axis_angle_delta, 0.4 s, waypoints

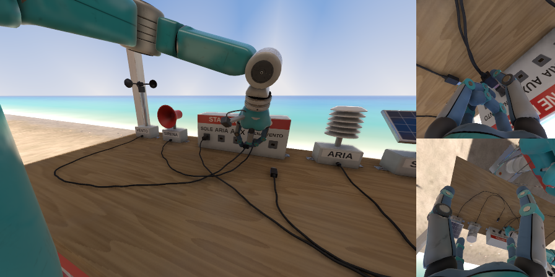R 387 -161 490, 0 0 -100, 0 100 0, 126, tips 0 -73 123, 72 0 123, 0 72 123, -72 0 123. L 522 251 83, 30 23 -93, -41 91 9, 11, tips 0 20 128, -11 0 99, 0 -5 120, 17 0 78. Base. Head 44 17. Camera 144 65 226, 69 66 -30, 69 -72 0

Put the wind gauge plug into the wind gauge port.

right position: 0.0 0.0 0.0
left position: 5.4 -6.0 -1.1; rotation: 0.93 0.36 0.12 3.5; gripper: 0.0; thumb: 0.0 -1.7 -0.7; index: -0.5 0.0 -0.6; middle: 0.0 1.5 -1.0; ring: 0.0 0.0 0.2
base: 0.0 0.0 0.0
head: -0.2 0.0
